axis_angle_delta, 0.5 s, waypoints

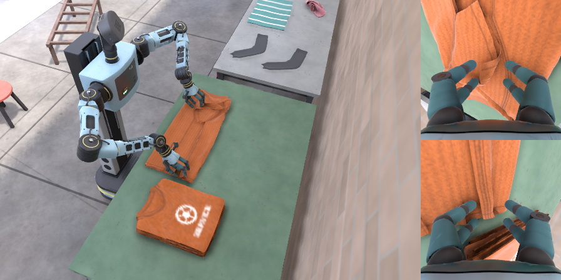R 523 -263 38, 54 -1 -84, 84 -1 54, 46, tips 18 -32 131, 19 31 131, -19 31 131, -19 -31 131. L 424 218 47, 43 -1 -90, -90 1 -43, 47, tips 18 31 131, 19 -32 131, -19 -31 131, -19 31 131. Base. Camera 911 -1085 1366, -18 62 -76, 94 34 4

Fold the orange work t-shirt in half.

right position: -2.7 0.0 2.1; rotation: 0.00 1.00 0.00 13.4; gripper: 4.7; thumb: 0.0 -0.1 0.0; index: 0.0 0.1 0.0; middle: 0.0 0.0 0.0; ring: 0.0 0.0 0.0
left position: -2.3 0.0 2.3; rotation: 0.01 1.00 0.00 11.6; gripper: 4.6; thumb: 0.0 0.0 0.0; index: 0.0 0.0 0.1; middle: 0.0 0.0 0.0; ring: 0.0 0.0 0.0
base: 0.0 0.0 0.0
